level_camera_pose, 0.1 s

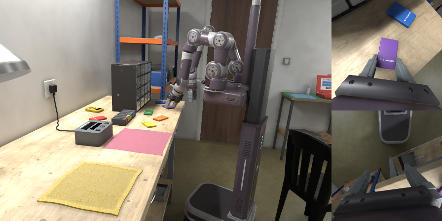R 218 372 1669, 9 100 -3, -40 0 -92, 94. L 46 392 1517, -29 84 45, 84 0 55, 51. Base. Camera 562, 1 27 96, 100 -4 0
R554593667509600497460500408094 L512598629471584545584500555051 B500500500

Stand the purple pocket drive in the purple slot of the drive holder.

R554593667509600497460501408094 L511596629471585545584500555041
